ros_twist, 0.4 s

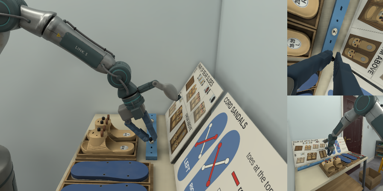R 587 -354 74, 36 -23 -90, 75 -50 43, 9. Base. Camera 111 -1013 517, 52 78 -34, 83 -56 0

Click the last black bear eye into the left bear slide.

twist: {linear: {x: -0.115, y: 0.076, z: 0.136}, angular: {x: -0.02, y: -0.06, z: 1.20}}
gripper: {position: 0.007}
cmd_vel: {linear: {x: 0.000, y: 0.000}, angular: {z: 0.000}}
